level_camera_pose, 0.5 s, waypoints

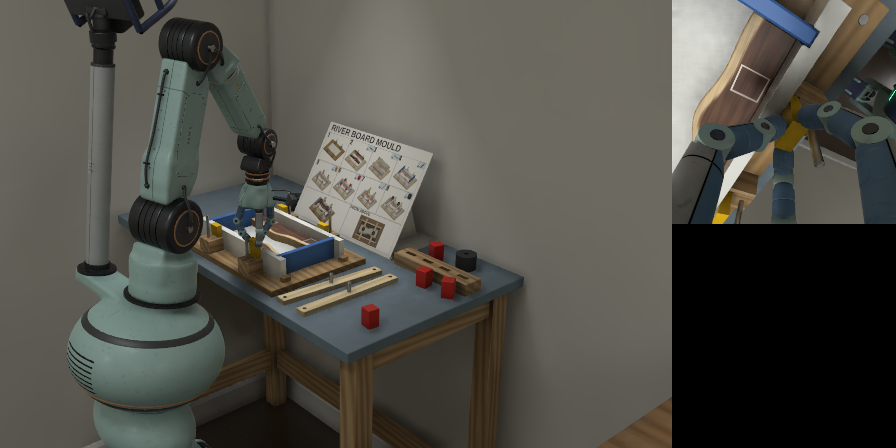R -197 829 1964, -4 100 -1, -76 -4 -65, 18, tips 0 -6 145, 19 10 146, -21 12 146. Base. Camera 931, 0 37 93, 100 0 0
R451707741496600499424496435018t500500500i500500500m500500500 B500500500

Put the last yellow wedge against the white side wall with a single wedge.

R451711741496600499424496435003t501505498i477493488m521494491
